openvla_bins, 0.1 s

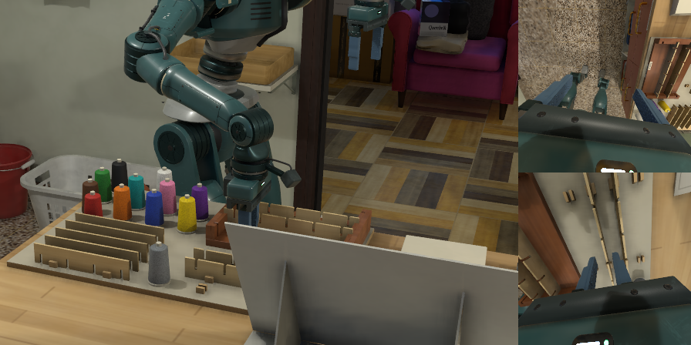R -20 116 1574, -3 93 36, -32 34 -89, 28. L 235 -252 1917, -3 93 36, -51 29 -81, 110. Base. Camera 772, 3 -93 -36

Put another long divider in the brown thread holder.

128 128 128 128 128 128 65 128 128 128 128 128 128 255 128 128 128
